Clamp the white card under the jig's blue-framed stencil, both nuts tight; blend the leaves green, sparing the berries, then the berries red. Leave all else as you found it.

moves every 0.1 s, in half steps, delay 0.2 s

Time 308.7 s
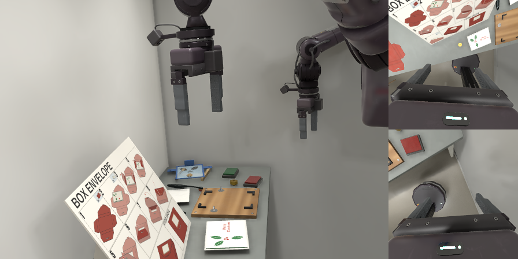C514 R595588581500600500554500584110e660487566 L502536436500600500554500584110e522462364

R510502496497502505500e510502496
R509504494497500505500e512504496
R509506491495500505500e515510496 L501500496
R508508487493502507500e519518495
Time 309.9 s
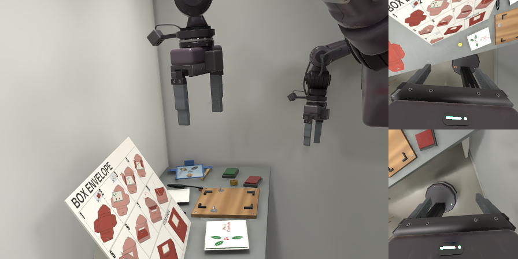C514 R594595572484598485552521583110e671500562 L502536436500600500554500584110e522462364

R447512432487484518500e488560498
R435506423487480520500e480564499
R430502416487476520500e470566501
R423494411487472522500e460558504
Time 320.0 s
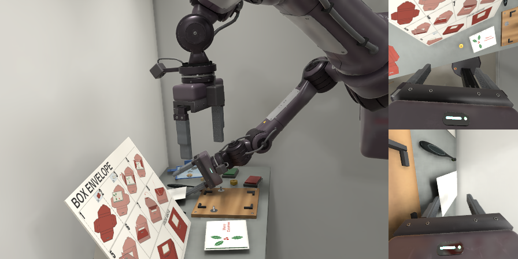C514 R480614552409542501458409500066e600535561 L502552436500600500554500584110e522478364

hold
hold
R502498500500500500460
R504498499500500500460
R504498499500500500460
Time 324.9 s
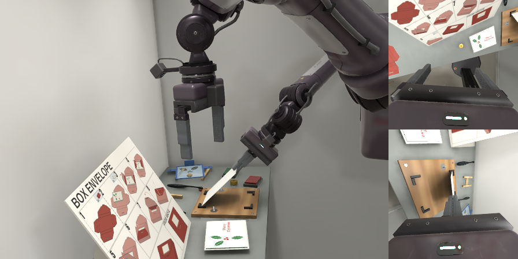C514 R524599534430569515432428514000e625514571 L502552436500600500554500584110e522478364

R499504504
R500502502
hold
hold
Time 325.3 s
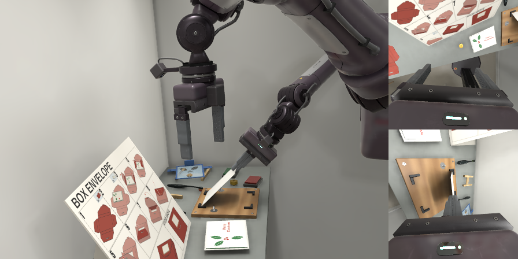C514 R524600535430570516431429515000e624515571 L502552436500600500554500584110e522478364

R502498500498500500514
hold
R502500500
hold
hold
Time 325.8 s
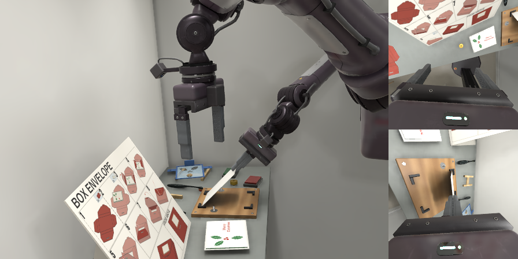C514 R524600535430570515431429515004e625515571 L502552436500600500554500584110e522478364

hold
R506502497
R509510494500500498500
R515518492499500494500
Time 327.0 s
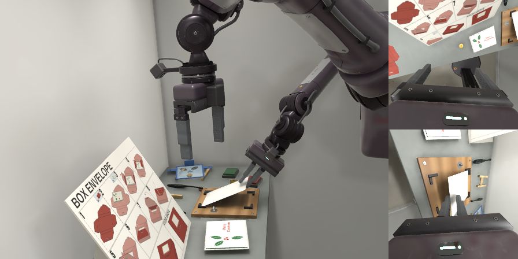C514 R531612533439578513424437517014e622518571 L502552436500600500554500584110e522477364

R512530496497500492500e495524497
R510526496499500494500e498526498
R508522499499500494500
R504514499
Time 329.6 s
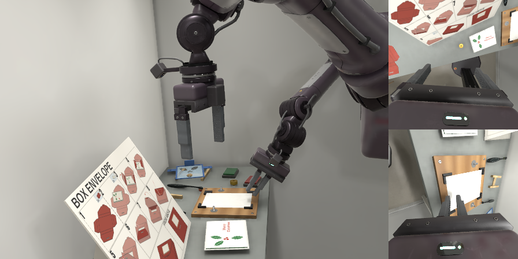C514 R535616532445583512419444518014e623521571 L502552436500600500554500584110e522477364

hold
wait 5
R504498499
hold
hold
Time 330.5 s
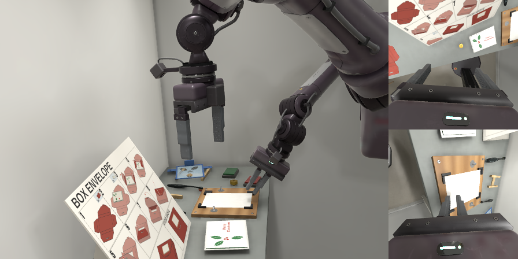C514 R536616532445583512419444518014e623521571 L502552436500600500554500584110e522477364

hold
R502488500500500500540
R502474502
R509454509500504500500
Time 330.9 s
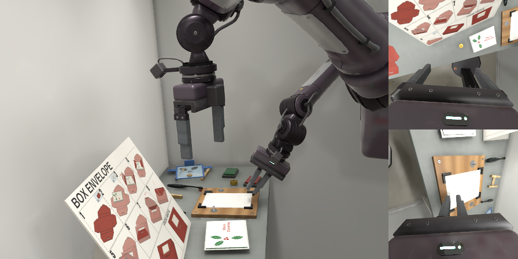C514 R536616532445583512419444518014e624521571 L502552436500600500554500584110e522477364

R519436519500506500500e531468505
R530424536500510500500
R538420547502514498500
R539426544502516498500
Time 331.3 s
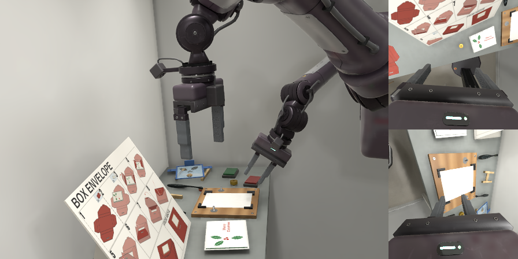C514 R538604535446583513420444520047e628516571 L502552436500600500554500584110e522477364

R532438537500514498500
R522456527500508498500
R513474516500504498500
R507488507
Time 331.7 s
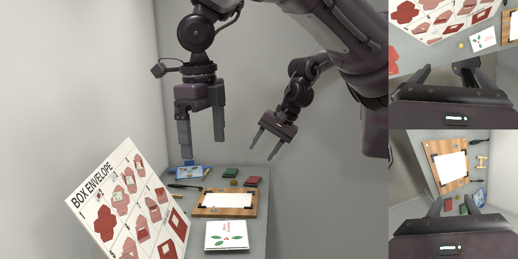C514 R546589545448583519422445529054e641511571 L502552436500600500554500584110e522477364

R504496501502502500500
R502498498
R502500498500500500500
hold
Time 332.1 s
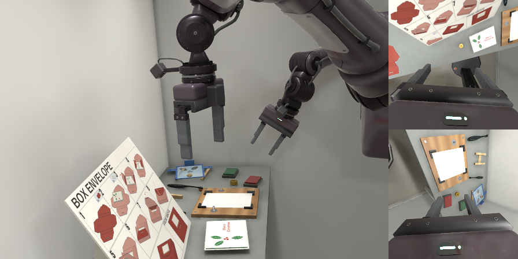C514 R547587546449584520422446530054e643510571 L502552436500600500554500584110e522477364

hold
R502498498 B501500501
B506501509
B515504523
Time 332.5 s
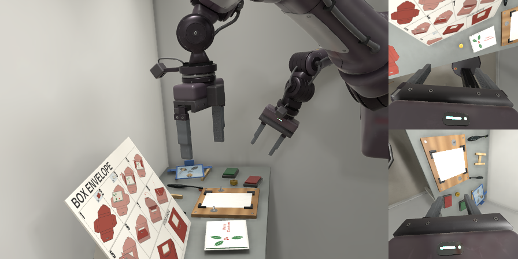C514 R547587546449584520422446530054e644510571 L502552436500600500554500584110e522477364

B526507539
L491504497500500498500 B535510552
B541512561
L495502497 B544513565
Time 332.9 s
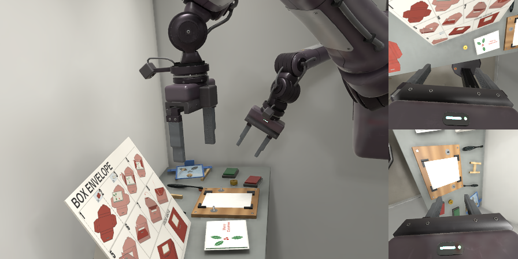C514 R531587542447584515420445523054e629510574 L496551428499600500547500588110e521477360

B543513564
B538512558
B531509548
B522506535
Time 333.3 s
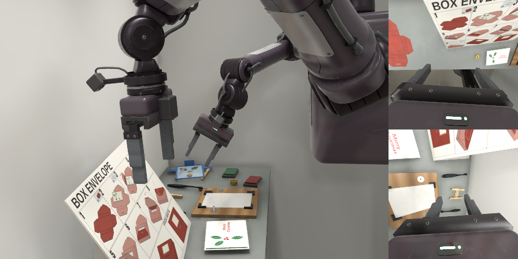C514 R492588528446584505416446507054e584510578 L479552409501600500529500596110e519477348

B512503519
hold
hold
hold
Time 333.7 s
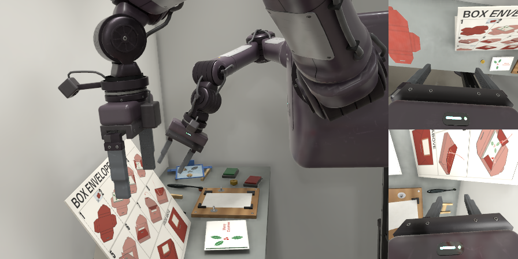C514 R476587517446584500416446499054e558510577 L475552398500600500520500598110e520477340

hold
hold
hold
hold
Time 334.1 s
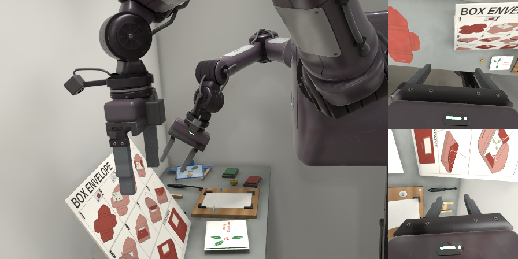C514 R478587519446584500416446499054e558510577 L476552400500600500520500598110e520477340

hold
hold
hold
R502502510500508498500
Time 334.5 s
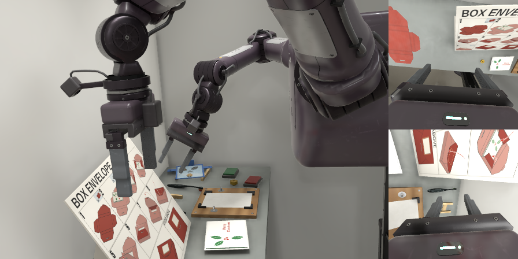C514 R477587518446584500416446499054e558510577 L475552399500600500520500598110e520477340

R502504524497520496500
R505508546495536495500
R510512565491552493500
R511516583487566492500
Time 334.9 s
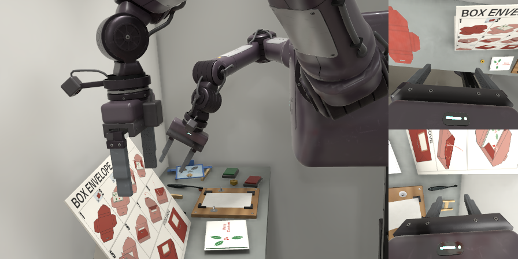C514 R477588524448585507416448513054e558510577 L475552399500600500520500598110e520477340

R513520597484576490500
R514522603483582493500e500498500
R512520601483584497500
R512518599482584499500
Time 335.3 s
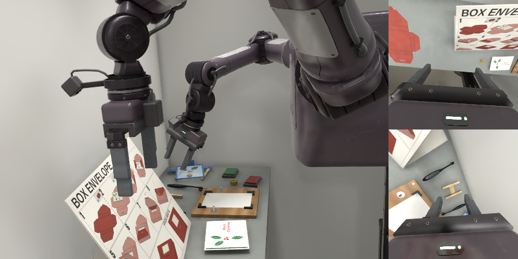C514 R480593544462590521434458562054e559511577 L475552399500600500520500598110e520477340

R514520599482582501500
R514520599483582505500
R511520597483582509500
R511520595486580512500
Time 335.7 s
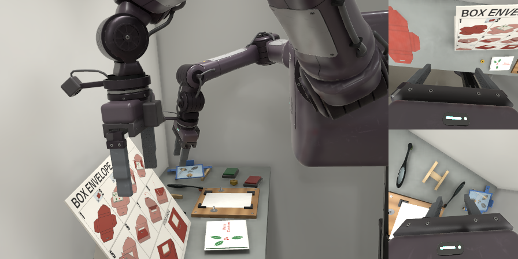C514 R482598567478594527486469594054e562513578 L475552399500600500520500598110e520477340

R511520595488580514500e502504500
R509518598490580516500e496504501
R507516598493580517500e490508500
R511518595495580517500e484508499
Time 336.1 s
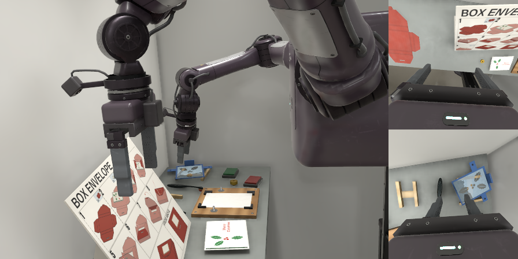C514 R484602586485595529540479589054e563514578 L475552400500600500520500598110e520477340

R509518596499580518500e479510495
R509516598501578520500e475508494
R509518594505576517500
R509520582506566515500
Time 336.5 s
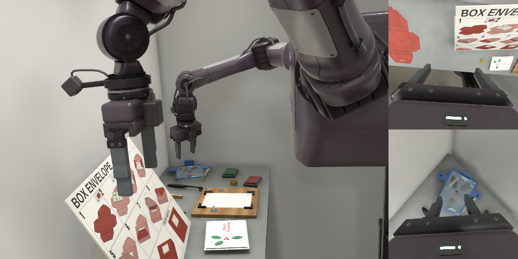C514 R485607608492594532586491549054e561516578 L475552400500600500520500598110e520477340

R506522564506552513500
R506522538505532507500
R502520512
R502512500502502500500
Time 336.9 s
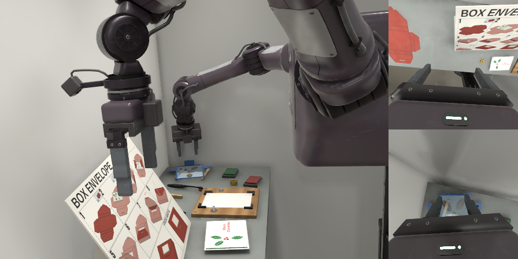C514 R487612625498592538600500506054e554519576 L475552400500600500520500598110e520477340

R502506498
R502502498500500500500
R502500498
hold
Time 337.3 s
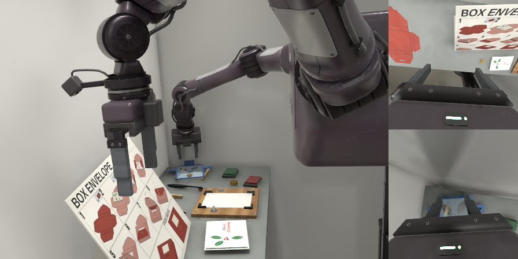C514 R487615626499592539600500503054e551521575 L475552400500600500520500598110e520477340

R502498498
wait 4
R501496496
hold
hold
hold
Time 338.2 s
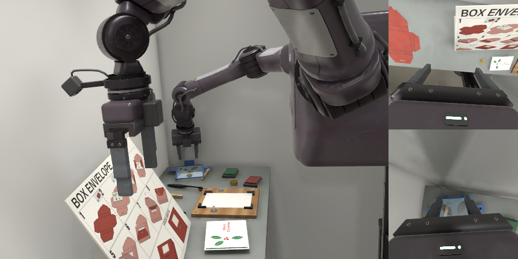C514 R487615626499592539600500503054e551521575 L475552400500600500520500598110e520477340

R504504499500502502500
R506512499
R506518499
R504522497
R502518498
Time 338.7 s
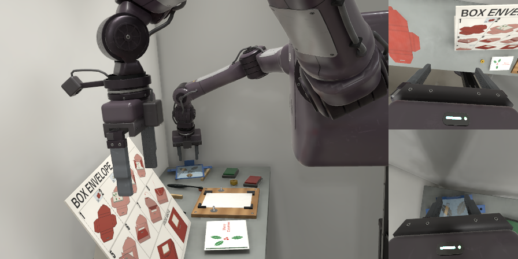C514 R487617626499592539600500502054e552522575 L475552400500600500520500598110e520477340

R501512496
R501504496
hold
hold
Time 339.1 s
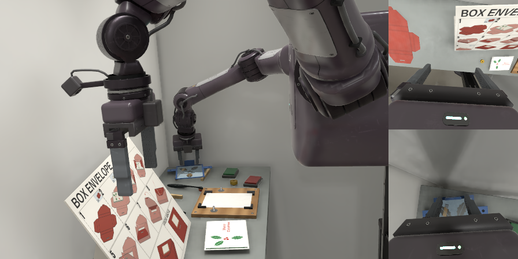C514 R487621626499592539600500502054e550524574 L475552400500600500520500598110e520477340

R502498500500502500492
hold
hold
hold
hold
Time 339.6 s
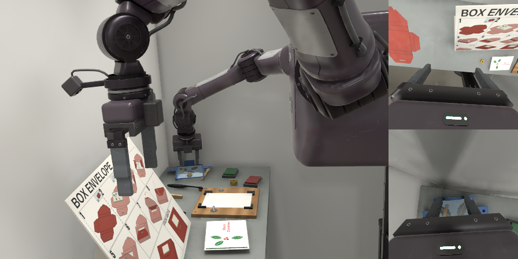C514 R487621626499592539600500501054e550524574 L475552400500600500520500598110e520477340

R504496497502500500492
hold
R502498498500500500492
R502498498
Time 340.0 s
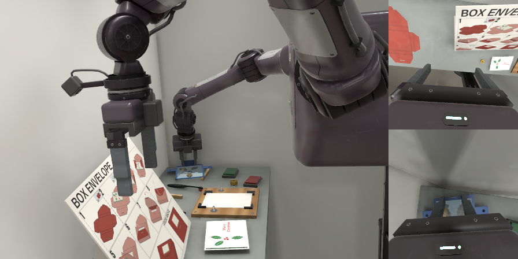C514 R487621626499592539600500501040e550524574 L475552400500600500520500598110e520477340

hold
hold
hold
R502480498
R503462493500498500500
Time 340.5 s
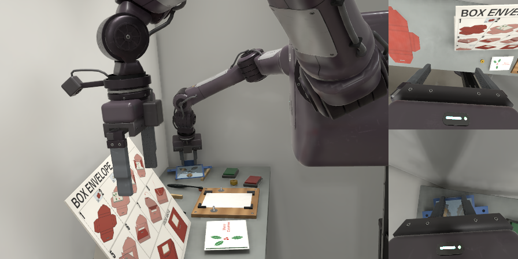C514 R487621626499592539600500501039e550524574 L475552400500600500520500598110e520477340

R502444471500488500500
R499438445500476500500
R498452423498466500500
R498478413498460498500
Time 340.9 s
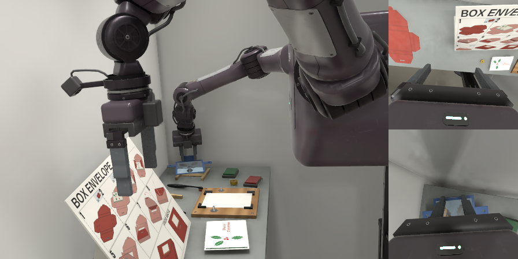C514 R487614624498592539600500505039e554521576 L475552400500600500520500598110e520477340

R497492430500468498500
R497496456500480500500
R499498480
hold
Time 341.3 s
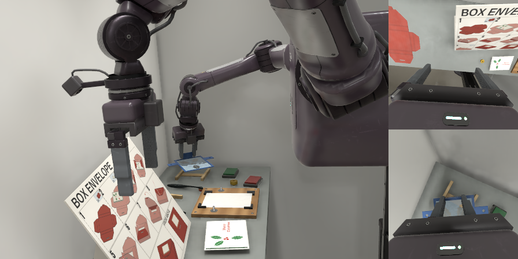C514 R487608608488592537595500531039e564518578 L476552399500600500520500598110e520477340

R502498498
hold
B500500499
B496504490
B489510473
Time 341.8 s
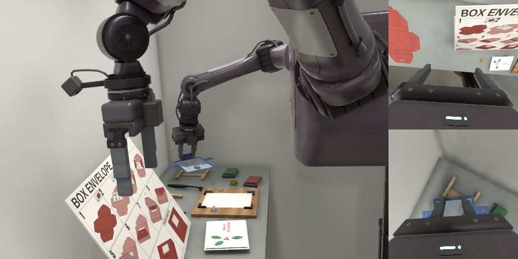C514 R486608605487592536594500534039e565518578 L475552400500600500520500598110e520477340

R506496497500500500500 B483516455
B479520445
B478521443
B480519447
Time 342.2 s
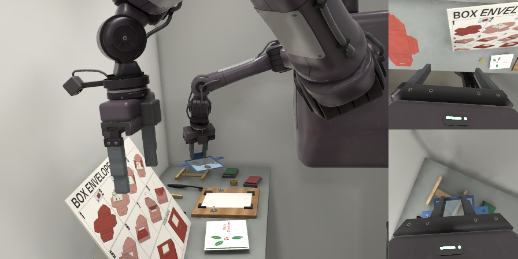C514 R501609608490593537596499527039e579518575 L475552404500600500527500596110e516477340

B484515459
B491509476
hold
hold
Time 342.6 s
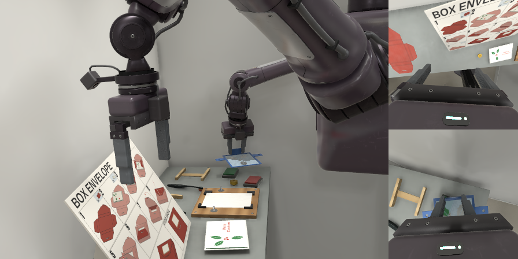C514 R536608608495592538599500511039e605518564 L477552410500600500542500591110e506477343

hold
hold
hold
hold
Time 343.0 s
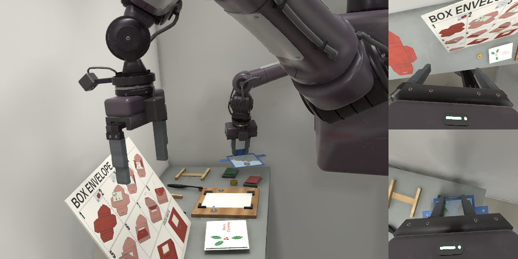C514 R537609608497593538599499510039e607518563 L476552412500600500543500590110e505477343

hold
hold
hold
hold
